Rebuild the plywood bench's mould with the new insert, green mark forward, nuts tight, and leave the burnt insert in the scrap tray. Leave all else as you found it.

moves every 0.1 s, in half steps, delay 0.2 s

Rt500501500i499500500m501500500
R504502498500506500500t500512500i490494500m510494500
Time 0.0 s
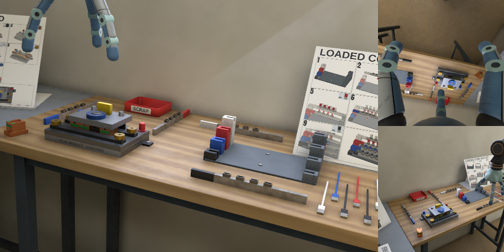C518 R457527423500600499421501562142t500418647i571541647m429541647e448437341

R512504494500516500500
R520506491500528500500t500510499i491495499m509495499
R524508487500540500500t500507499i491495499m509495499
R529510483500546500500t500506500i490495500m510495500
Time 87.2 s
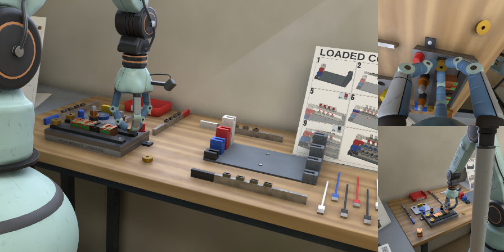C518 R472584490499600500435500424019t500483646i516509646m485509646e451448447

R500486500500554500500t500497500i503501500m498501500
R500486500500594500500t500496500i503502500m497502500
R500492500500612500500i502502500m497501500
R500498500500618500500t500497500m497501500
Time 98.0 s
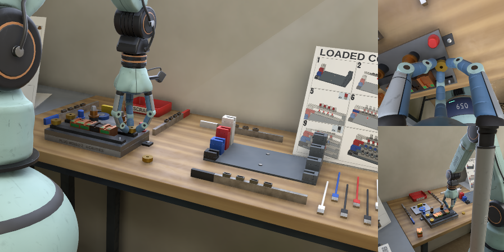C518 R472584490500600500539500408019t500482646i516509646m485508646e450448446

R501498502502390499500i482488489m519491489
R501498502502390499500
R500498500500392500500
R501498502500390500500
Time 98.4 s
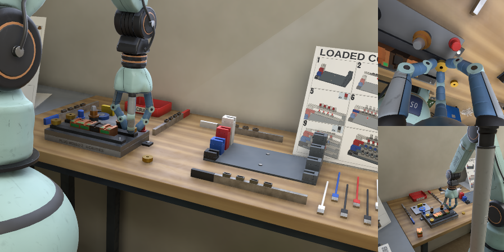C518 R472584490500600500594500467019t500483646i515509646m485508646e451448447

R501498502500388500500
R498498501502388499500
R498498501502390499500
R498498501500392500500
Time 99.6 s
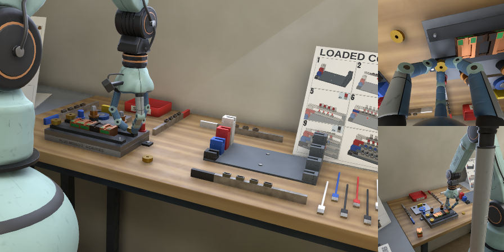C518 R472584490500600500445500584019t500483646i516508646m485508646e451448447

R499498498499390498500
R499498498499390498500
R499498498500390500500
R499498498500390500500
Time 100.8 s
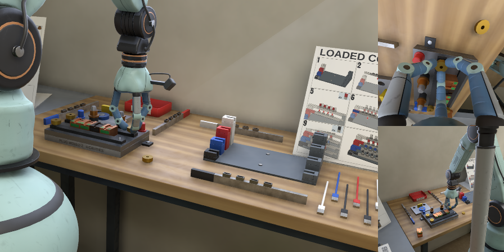C518 R472584490500600500435500424019t500483646i516508646m486508646e450448447

Rt500511495i486491492m514493492
R502494499500504500500t500504499i495497498m505498498
R502490499500516500500t500499500i501500500m499501500
R500486500500554500500t500497500i503501500m498501500
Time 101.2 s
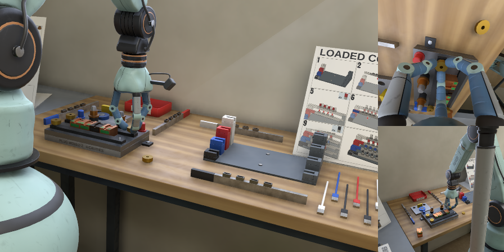C518 R472584490500600500435500424019t500483646i516508646m486509646e450448447

R500484500500594500500m498501499
R499492498498614501500i501501500m497501500
R500498500499618503500t500498500i501502500
R500500500500620500500t500498500m498501500
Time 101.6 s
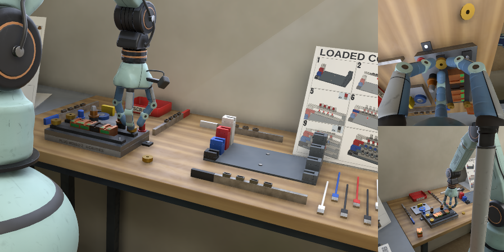C518 R472581490500600500407500464025t500480646i519509646m483510646e450447445

R500500500500618500500m498501501
R500500500500618500500i501501501
R500500500500618500500
R500500500500618500500
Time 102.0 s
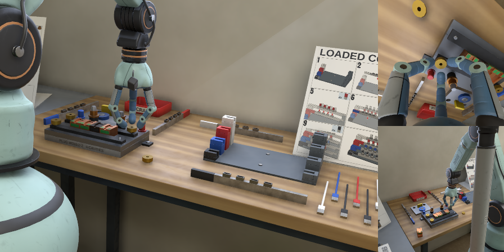C518 R472581490500600500413500550029t500478646i519511646m481511646e449447445

R500500500501618502500t500499501
R500500500501618502500
R500500500498618501500
R500500500498618501500
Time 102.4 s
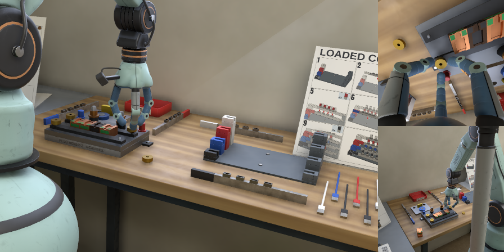C518 R472581490500600500484500599030t500477647i520512647m480512647e449447445

R500500500500618500500
R500500500500618500500
R500500500500616500500
R500500500500616500500
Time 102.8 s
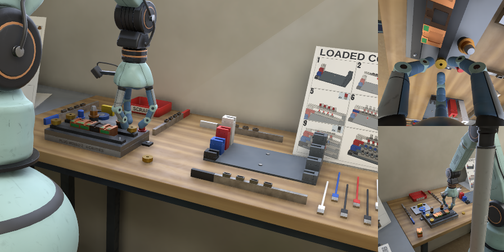C518 R472581490500600499567500575030t500477647i520512647m480512647e450447445

R500500500500618500500
R500500500500620500500
R500500500500620500500
R500500500502620499500
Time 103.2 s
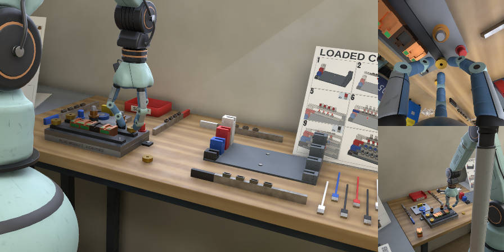C518 R472581490500600499600500497030t500477647i520512647m480512647e450447445

R500500500502618499500
R500502500500616500500
R500506500498618501500
R500512500500618500500
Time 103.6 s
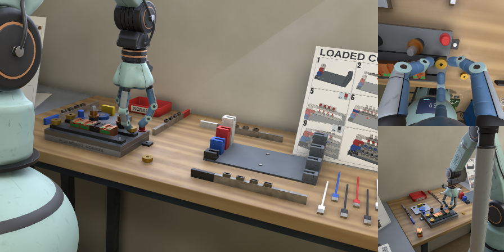C518 R472581490500600500560500420030t500477647i520512647m480512647e450447445

R500514500500608500500
R500508500500570500500
R500502500
hold
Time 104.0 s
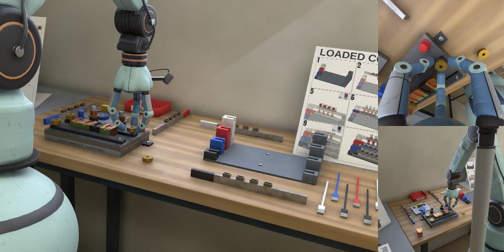C518 R472583490500600499483499401030t500477647i520512647m480512647e450448446

hold
R500502500500498500500t500506500i495497500m505497500
R501502502500496500500
R501502502500492500500t500506500i495497500m505497500
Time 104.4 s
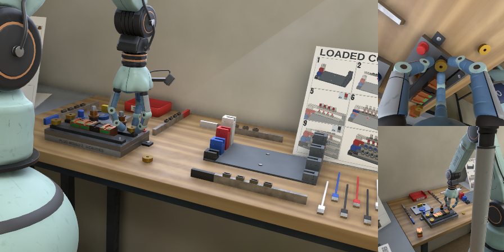C518 R472583490500600500479500402030t500477647i520511647m480511647e450448446

R500500500500482500500t500504499m501499499
R500500500500454500500t500507497i492495496m509495496
R500500500500426500500t500512494i484490491m517491491
R500500500500404500500t500515492i481488488m520489488
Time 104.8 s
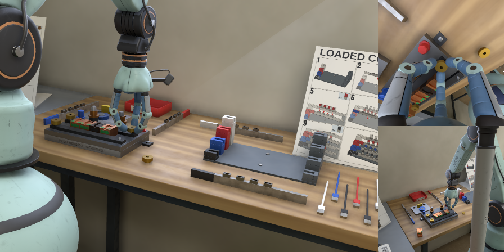C518 R472584490500600500490500400022t500482647i516510648m483509647e450448447

R500500500500396500500t500516491i480488487m521489487
R500500500500390500500
R500498500500392500500
R500498500500390500500i481488488
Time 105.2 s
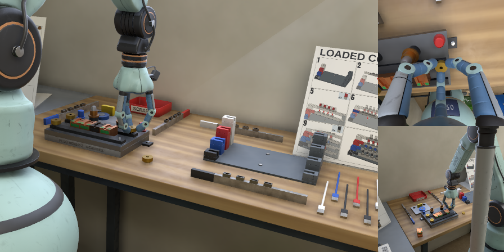C518 R472584490500600499559499419018t500483646i515509646m485508646e450448447

R500498500500390500500
R500498500501388502500
R500498500501390502500
R500498500502390499500
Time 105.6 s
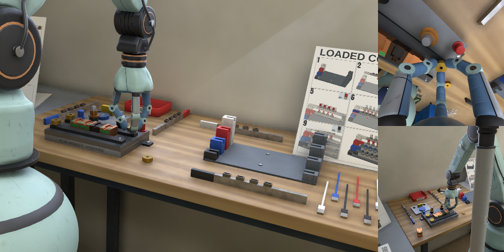C518 R472584490500600499599500489018t500483646i515509646m484508646e450448447

R501498502502388499500
R501498502500388500500
R501498502500390500500
R501498502500390500500
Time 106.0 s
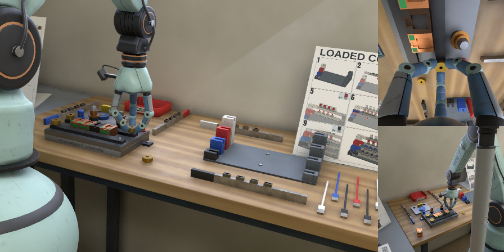C518 R472584490500600500575500566018t500483646i515509646m485508646e450448446

R501498502500390500500
R501498502500390500500
R500498500502392499500
R500498500502390499500
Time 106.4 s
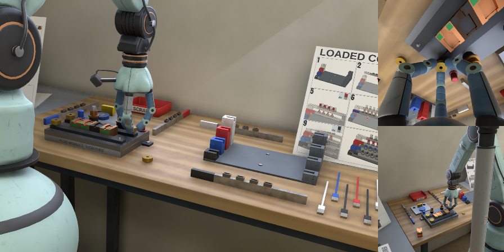C518 R472584490499600500502500600018t500483646i515508646m485508646e451448447

R499498503499388498500
R499498503499390498500
R500498500500390500500
R500498500500390500500
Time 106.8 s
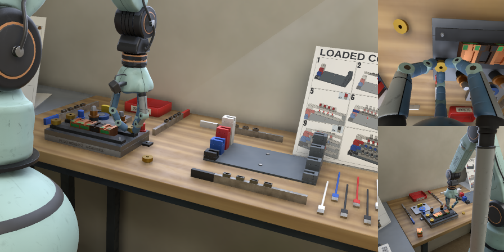C518 R472584490500600499428500569018t500483646i515508646m485508646e450448447

R500498500500390500500
R500498500502390499500
R500498500502390499500
R498498501500390500500
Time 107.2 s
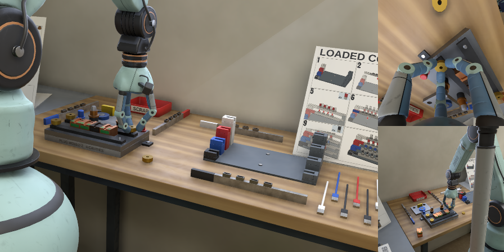C518 R472584490500600500400500493018t500483646i515508646m485508646e451448447

R500498500500396500500
R500498500500434500500t500516492m520491488
R500498500500476500500
Rt500513494i484489490m517492491
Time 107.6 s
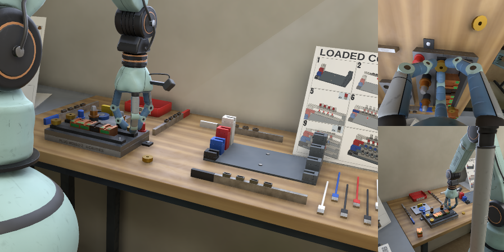C518 R472584490500600500432500426018t500483646i515509646m485508646e450448446

Rt500511495i486491492m514493493
hold
hold
R500498500
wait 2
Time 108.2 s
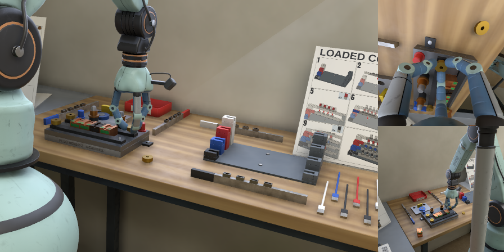C518 R472583490500600500436499423019t500483646i516508646m485509646e451448446

R500494500502504499500t500506498i493496497m507496497
R500488500502514499500t500499500i499500500m501500500
R500486500500554500500t500498500i502501500m498501500
R500484500500596500500t500496499i503502499m497502499
R500492500500614500500t500496500m496502500
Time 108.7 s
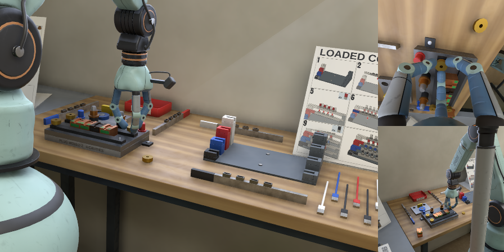C518 R472582490500600500428500430021t500482647i517509647m484510647e450448446

R500498500499614503500
R500500500499616503500
R500500500500620500500t500499500i501501500m499500500
R500500500500618500500
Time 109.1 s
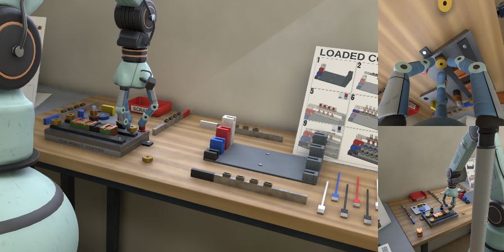C518 R472581490500600500400500507028t500478646i519510646m481512647e449447444

R500500500499618503500
R500500500499616503500
R500500500500618500500
R500500500500618500500
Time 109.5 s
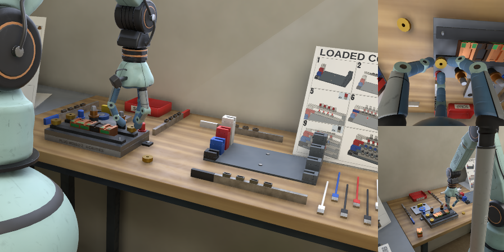C518 R472581490500600500442500582030t500477646i520511646m480512647e450447444

R500500500500616500500
R500500500501618502500
R500500500501618502500
R500500500498618501500
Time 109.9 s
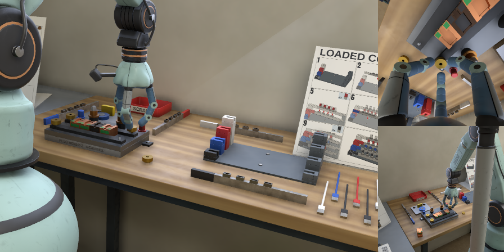C518 R472581490500600500527500596030t500477646i520511646m480512647e449447444

R500500500498616501500
R500500500500616500500
R500500500501618502500
R500500500501620502500
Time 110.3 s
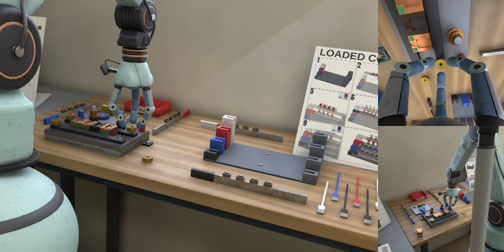C518 R472581490500600500591500540030t500477646i520511646m480512647e450447445

R500500500500618500500
R500500500500616500500
R500500500500616500500
R500502500500618500500
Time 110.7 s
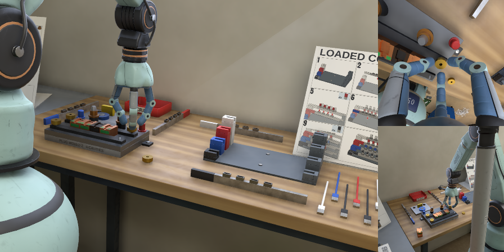C518 R472581490500600500589500454030t500477646i520511646m480512647e450447444

R500506500500618500500
R500512500500616500500
R500514500500610500500
R500508500500568500500
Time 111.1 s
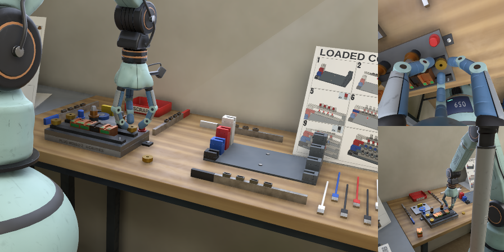C518 R472582490500600500521500402030t500477646i520511646m480512647e450447445

R500502500500526500500
hold
hold
hold
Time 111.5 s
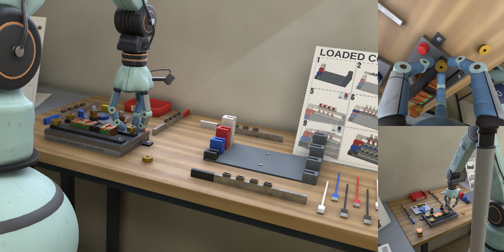C518 R472583490500600500479500402030t500477646i520511646m480512647e450448446

hold
R500502500
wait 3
R499500498500498500500t500504500i496498500m504497500
R499502498500496500500
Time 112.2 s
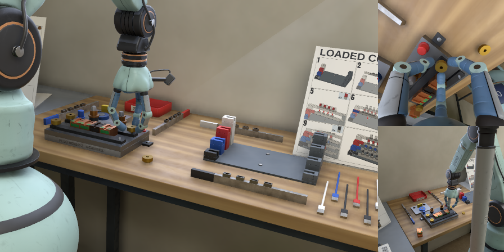C518 R472583490500600500479500402030t500477646i520511646m480512647e450448446

R498502501500492500500t500504500i496498500m504497500
R500500500500482500500t500504500i496498500m505497500
R500500500500454500500t500501500i499499500m502499499
R500500500500426500500t500503498i495496497m506497497
